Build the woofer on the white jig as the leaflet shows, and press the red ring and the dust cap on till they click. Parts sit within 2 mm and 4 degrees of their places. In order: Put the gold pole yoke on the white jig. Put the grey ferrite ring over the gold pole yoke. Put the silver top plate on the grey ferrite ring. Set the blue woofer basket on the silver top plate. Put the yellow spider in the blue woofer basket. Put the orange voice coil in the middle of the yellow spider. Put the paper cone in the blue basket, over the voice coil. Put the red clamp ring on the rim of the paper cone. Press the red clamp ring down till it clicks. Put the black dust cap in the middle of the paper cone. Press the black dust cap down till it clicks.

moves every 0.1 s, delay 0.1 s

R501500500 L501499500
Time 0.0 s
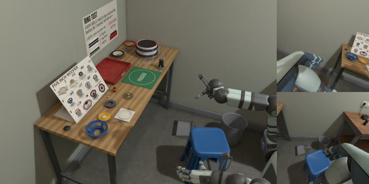C537 R593702506456583535582520554081t513490603i518589604m503590605r489590602e649661437 L554702391480550584596494526081t513510603i518411604m503411605r489410602e613685297

R501498500 L501497500
R501493500e498494500 L501493500e499494501
R502486500e499486501 L502486501e499486500
R502480500e499481501 L502480501e499481501
R502476501e497481499 L502476500e500479501
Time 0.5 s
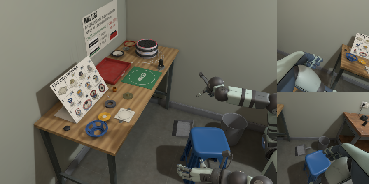C537 R593697506456583535582520554081t513490603i518589604m503590605r489590602e649658437 L554697391480550585596494526081t513510603i518411604m503411605r489410602e613682297

R501474501e496481498 L501474500e500478501
R501477500e497480499 L501477500e500479501
R501480500e499480501 L501479500e499480501
R501480500e499480501 L501480500e499480500
R501478500e498480500 L501478500e499479501
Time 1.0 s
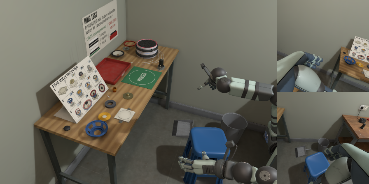C537 R593685506456583535582520554081t513490603i518589604m503590605r489590602e648647436 L554685391480550584596494526081t513510603i518411604m503411605r489410602e614670297

R501478500e498480500 L501478500e499479501
R501480500e499480501 L502479500e499480501
R501480500e499480501 L502479501e499480501
R502479500e499480500 L501479501e499480501
R502480500e499480500 L501480500e499480500
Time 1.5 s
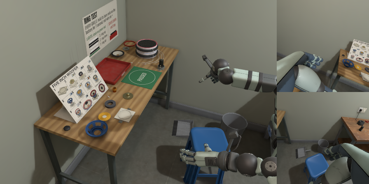C537 R593673506456583535582520554081t513490603i518589604m503590605r489590602e648635436 L554673391480550584596494526081t513510603i518411604m503411605r489410602e614658297

R501480500e498480501 L501480500e499480500
R501482500e499480502 L501481500e499481500
R501487501e500480503 L501486500e498483499
R502493501e500488502 L502493500
hold
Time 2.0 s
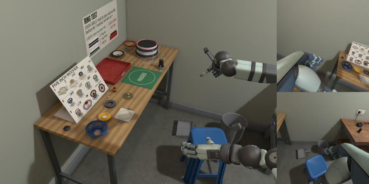C537 R593664506456583535582520554081t513490603i518589604m503590605r489590602e649624437 L554664391480550585596494526081t513510603i518411604m503411605r489410602e613648297

hold
hold
R501499500
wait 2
Ri501500500r500489501
Rm501500500r500467495
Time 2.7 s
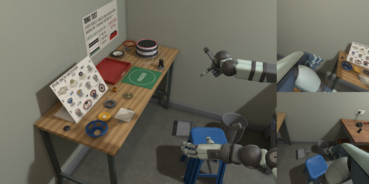C537 R593664506456583535582520554081t513490603i518589604m503590605r489589602e649623437 L554664391480550584596494526081t513510603i518411604m503411605r489410602e613647296

Ri502500500m502500500r501449473
Rr502458459
Rr502480461
hold
hold
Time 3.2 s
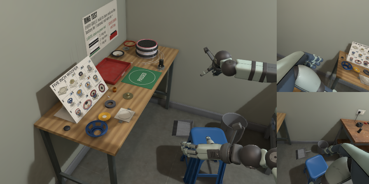C537 R593664506456583535582520554081t513490603i520589604m505590605r492534560e649623437 L554664391480550584596494526081t513510603i518411604m503411605r489410602e613647296

R500503499500496499500t500501500i500497501m500499500
R498507497500491497500t500504501i500493501m500496500
R496511496500487496500t500507501i500490501m500493500
R495514496500485495500t500509501i500490500m500490500e509497514
R494515495500483495500t500510500i500490500m500489500e509498537
